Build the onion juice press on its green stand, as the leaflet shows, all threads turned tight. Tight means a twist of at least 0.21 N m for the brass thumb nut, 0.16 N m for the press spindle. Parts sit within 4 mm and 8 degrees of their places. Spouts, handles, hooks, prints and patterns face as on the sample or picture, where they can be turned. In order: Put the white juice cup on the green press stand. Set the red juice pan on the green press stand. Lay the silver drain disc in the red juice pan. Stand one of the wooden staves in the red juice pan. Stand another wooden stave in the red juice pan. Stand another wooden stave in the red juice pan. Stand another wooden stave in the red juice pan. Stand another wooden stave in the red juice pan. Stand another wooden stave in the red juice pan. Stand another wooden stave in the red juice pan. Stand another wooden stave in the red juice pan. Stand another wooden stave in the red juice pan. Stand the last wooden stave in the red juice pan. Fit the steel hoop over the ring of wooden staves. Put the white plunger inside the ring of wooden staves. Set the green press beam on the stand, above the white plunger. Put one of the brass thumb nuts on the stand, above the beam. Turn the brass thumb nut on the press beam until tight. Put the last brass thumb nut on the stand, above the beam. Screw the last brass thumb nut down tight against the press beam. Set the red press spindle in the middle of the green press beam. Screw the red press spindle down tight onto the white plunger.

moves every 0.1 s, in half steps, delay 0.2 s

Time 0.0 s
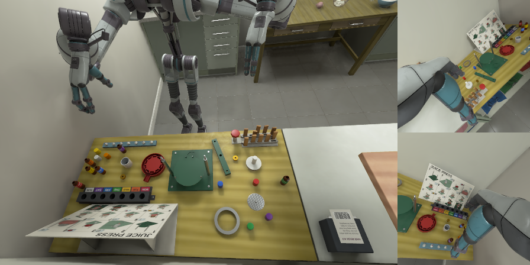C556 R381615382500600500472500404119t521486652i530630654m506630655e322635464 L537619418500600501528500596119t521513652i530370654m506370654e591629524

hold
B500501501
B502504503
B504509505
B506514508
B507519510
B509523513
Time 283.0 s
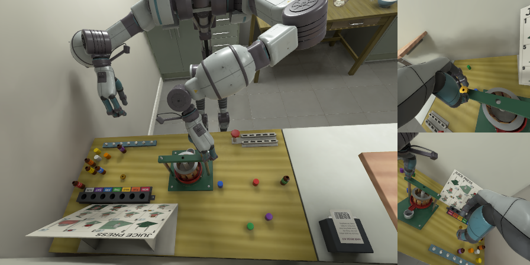C556 R398631380500600496499496400041t521527653i534589654m509588655e324627482 L482663336500600500437501578016t520460653i534424654m508423653e568576397

L500506500
hold
L498502499
hold
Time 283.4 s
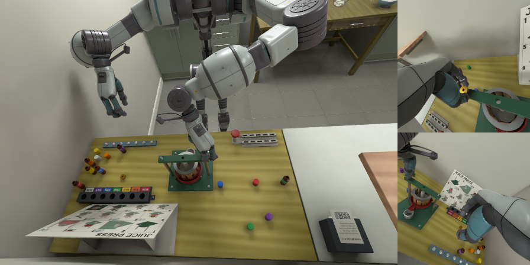C556 R398631380500600496499496400041t521527653i534589654m509588655e324627482 L482664336500600500437501578016t520460653i534424654m508423653e568576397

hold
L500500500500520500500
L500500500500544500500
L502498501499566502500t506476492i497514495e565488520
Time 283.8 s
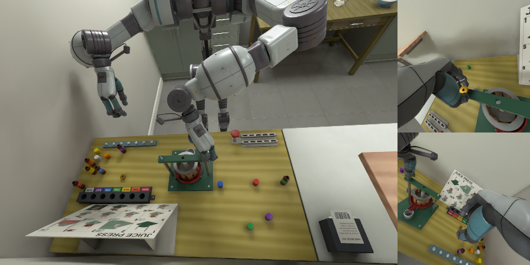C556 R398631380500600496499496400041t521527653i534589654m509588655e324627482 L481664336501600500441500581016t519460653i534424654m508423653e569576397

L502498501499580502500
L502498499499586502500e583496529
L502500499499586502500
L502498499499584502500e570504530
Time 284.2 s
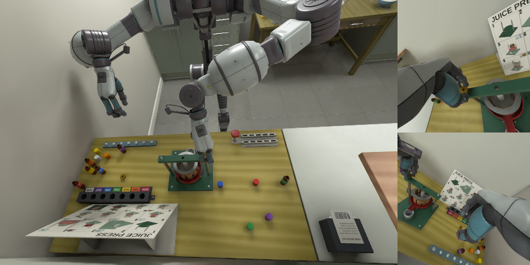C556 R398631380500600496499496400041t521527653i534589654m509588655e324627482 L482664337501600500485500599016t520460653i534424654m508423653e584575402

L502500499499582502500e556498528
L502498499501572504500e535484521
L503500497501562504500
L501500496501558502500
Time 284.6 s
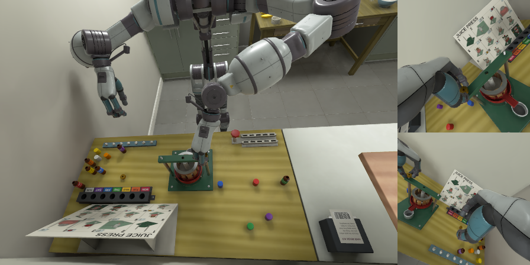C556 R398631380500600496499496400041t521527653i534589654m509588655e324627482 L482664337501600499545500590016t520460653i534424654m508423653e595573407

L501500496501556502500
L501498496499552502500
L501500496499552502500e513564498
L501500496502554501500e509600497
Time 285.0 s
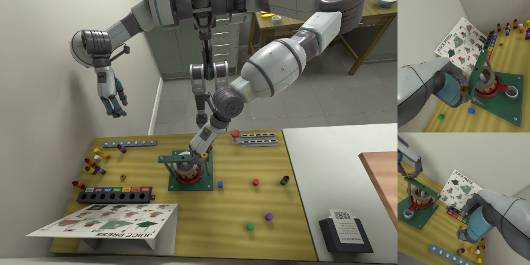C556 R398631380500600496499496400041t521527653i534589654m509588655e324627482 L482664336500600499581501559016t521460653i534424654m508423653e598577408

L502502494502558501500e500622494
L502502494502562501500t503480494i498511496m500507497e482618490
L501504496502560501500t501492498i499504499m500503499
L501502496502552501500t499500500i500501500m500499500
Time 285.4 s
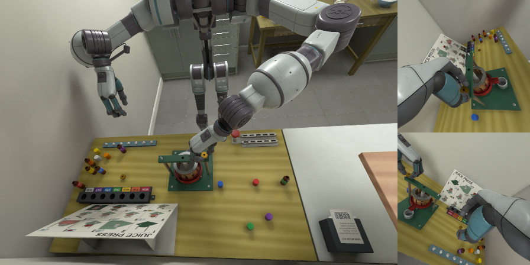C556 R398631380500600496499496400041t521527653i534589654m509588655e324627482 L482664336499600499597501526016t522461653i534424654m508424653e598599407

L499500498502534501500t499501500i499500500
Li500500499m500499500
Lt499500500
Lt500502500i500498500m500497500
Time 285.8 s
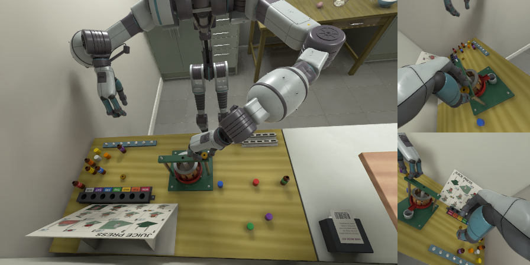C556 R398631380500600496499496400041t521527653i534589654m509588655e324627482 L482664336498600500600502494020t522463653i534422655m508422654e593605405

Lt500507499i499494500m500493500
Lt500511499i499489500m500488500
Lt500508500m501492500
Lt500504501i500496501m501497501
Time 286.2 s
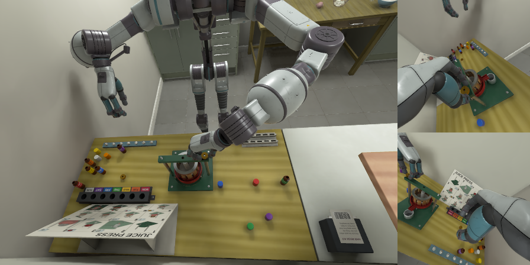C556 R398631380500600496499496400041t521527653i534589654m509588655e324627482 L482664336498600501600502495034t521469653i533415654m508414654e592605405

L500500500500488500500t500500501
L500500500501464498500
L499498502501446498500e535460515
L499498504500440500500e535444515
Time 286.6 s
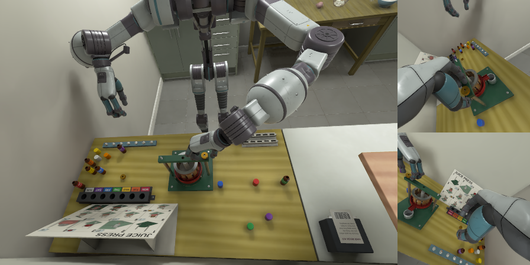C556 R398631379500600496499496400041t521527653i534589654m509588655e324627482 L482664335499600501600501502042t521473654i533411655m509411655e595603406

L499498502499440502500
L498500501499440502500
L498500501500440500500
L498498501500440500500e505488504
